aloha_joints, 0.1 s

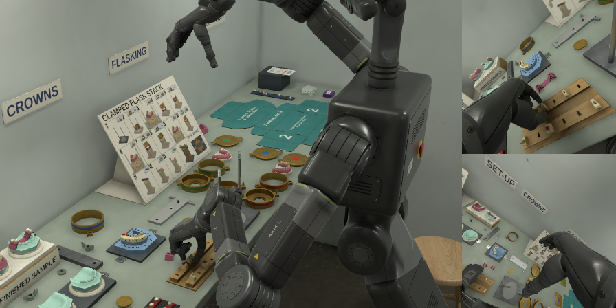R joints 128 4 -83 79 -91 98 -106, 431 74 511, 0 -1 -100, 100 0 0, 96, tips 15 -12 123, 21 106 124, 4 106 125, -13 107 122, -28 104 102. L joints 20 45 -47 124 14 -78 56, 388 186 28, 0 0 -100, -100 1 0, 11, tips 15 -29 124, 15 -66 126, 7 -43 74, -10 -40 66, -22 -39 59. Torso joints 382. Base. Camera -288 1313 944, 40 -81 -43, -90 -44 0
[0.342, 0.782, -0.817, 2.159, 0.252, -1.361, 0.982, 0.11, 0.015, -0.029, 0.124, 0.015, -0.066, 0.126, 0.007, -0.043, 0.074, -0.010, -0.040, 0.066, -0.022, -0.039, 0.059, 2.227, 0.070, -1.443, 1.371, -1.588, 1.702, -1.843, 1.00, 0.015, -0.012, 0.123, 0.021, 0.106, 0.124, 0.004, 0.106, 0.125, -0.013, 0.107, 0.122, -0.028, 0.104, 0.102, 0.382, 0.000, 0.000, 0.000]

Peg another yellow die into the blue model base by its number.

[0.342, 0.782, -0.817, 2.160, 0.252, -1.361, 0.982, 0.07, 0.015, -0.032, 0.125, 0.015, -0.060, 0.126, 0.006, -0.044, 0.074, -0.010, -0.040, 0.065, -0.021, -0.039, 0.059, 2.227, 0.070, -1.443, 1.371, -1.588, 1.702, -1.843, 1.00, 0.015, -0.012, 0.123, 0.021, 0.106, 0.124, 0.004, 0.106, 0.125, -0.013, 0.107, 0.122, -0.028, 0.104, 0.102, 0.382, 0.000, 0.000, 0.000]
